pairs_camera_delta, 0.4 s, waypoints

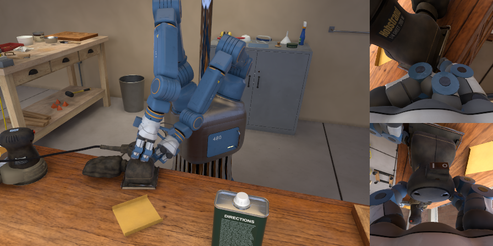R -148 81 915, -41 85 34, 17 43 -88, 69, tips 0 -49 116, 16 43 117, -16 42 117. L -114 145 1010, -64 73 -23, -35 -1 94, 0, tips 0 21 119, 15 11 51, -15 12 50. Camera 613, 1 -89 -45

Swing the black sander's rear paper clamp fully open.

R: position x=+1 y=+1 z=+0 rotation rx=+0.6 ry=+0.4 rz=+0.4 grip=-15 thumb thumb_x=+0 thumb_y=+23 thumb_z=-5 index index_x=-5 index_y=-18 index_z=-4 middle middle_x=+4 middle_y=-18 middle_z=-4 | L: position x=+0 y=-7 z=-14 rotation rx=-0.2 ry=-0.2 rz=+0.0 grip=+3 thumb thumb_x=+0 thumb_y=-1 thumb_z=+0 index index_x=-1 index_y=-17 index_z=-18 middle middle_x=+0 middle_y=-18 middle_z=-19
